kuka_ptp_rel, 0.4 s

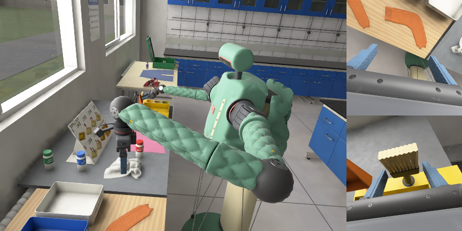R joints 137 125 -130 86 -86 33 -34, 485 -1017 130, 85 -19 -50, -21 -98 0, 76. L joints 109 70 -96 111 100 -99 41, 675 440 436, 0 0 -100, 0 -100 0, 110. Torso joints 761. Base. Camera 673 1207 978, -20 -89 -42, -98 19 8

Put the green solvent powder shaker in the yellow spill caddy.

R: PTP_REL {A1 -6.47, A2 1.97, A3 7.32, A4 6.32, A5 -2.62, A6 2.69, A7 5.18}
L: PTP_REL {A1 -0.07, A2 0.12, A3 -0.03, A4 0.09, A5 -0.07, A6 0.11, A7 -0.04}
SET_torso({t1 1.4})
